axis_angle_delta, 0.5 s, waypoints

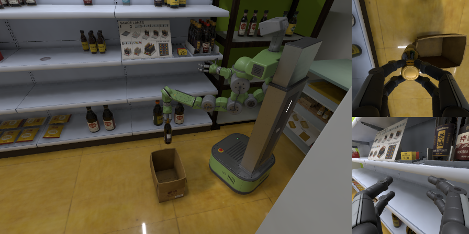R 560 42 882, 98 19 -1, 19 -98 0, 74, tips 19 -45 147, 18 45 147, -18 45 147, -18 -44 147. L 462 480 556, -1 -1 -100, -87 49 1, 14, tips 20 14 145, 18 -16 145, -18 -15 145, -18 15 145. Base. Camera -497 1189 1489, 61 -51 -60, -62 -78 3

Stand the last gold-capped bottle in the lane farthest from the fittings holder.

right position: -1.2 8.9 -12.6; rotation: 0.00 -0.08 1.00 7.2; thumb: 0.0 0.0 0.0; index: 0.0 0.0 0.0; middle: 0.0 -0.1 0.0; ring: 0.0 0.0 0.0
left position: 11.9 -7.8 3.6; rotation: 0.02 -0.10 -1.00 7.5; gripper: 0.0; thumb: -0.2 -2.9 -1.8; index: 0.1 4.3 -2.9; middle: 0.1 4.2 -3.0; ring: 0.1 -4.2 -2.9
base: 0.0 0.0 0.0
